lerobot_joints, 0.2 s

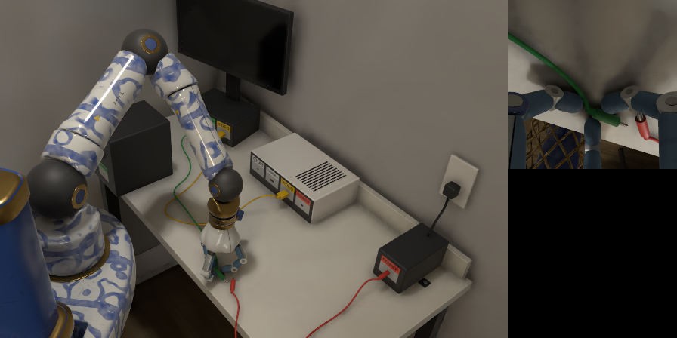R joints 15 59 -53 130 75 42 15, 191 -283 0, -10 6 -99, -77 -64 4, 23, tips 0 -20 132, 16 9 131, -17 10 133. Torso joints 527. Base. Camera -695 -415 1000, 79 5 -61, 10 -99 4
{"j1.pos": 15.1, "j2.pos": 59.1, "j3.pos": -53.1, "j4.pos": 130.1, "j5.pos": 75.2, "j6.pos": 42.4, "j7.pos": 15.1, "grip.pos": 16, "thumb_x.pos": 0.0, "thumb_y.pos": -19.5, "thumb_z.pos": 131.9, "index_x.pos": 16.4, "index_y.pos": 9.2, "index_z.pos": 131.4, "middle_x.pos": -17.0, "middle_y.pos": 10.1, "middle_z.pos": 132.7, "t1.pos": 527.1, "forward.pos": 0.0, "left.pos": 0.0, "turn_left.pos": 0.0}

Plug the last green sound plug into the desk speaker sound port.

{"j1.pos": 15.4, "j2.pos": 59.5, "j3.pos": -52.4, "j4.pos": 130.0, "j5.pos": 76.0, "j6.pos": 42.0, "j7.pos": 14.7, "grip.pos": 16, "thumb_x.pos": 0.0, "thumb_y.pos": -19.8, "thumb_z.pos": 132.4, "index_x.pos": 17.2, "index_y.pos": 9.3, "index_z.pos": 132.8, "middle_x.pos": -16.9, "middle_y.pos": 10.3, "middle_z.pos": 133.1, "t1.pos": 526.9, "forward.pos": 0.1, "left.pos": 0.0, "turn_left.pos": 0.0}
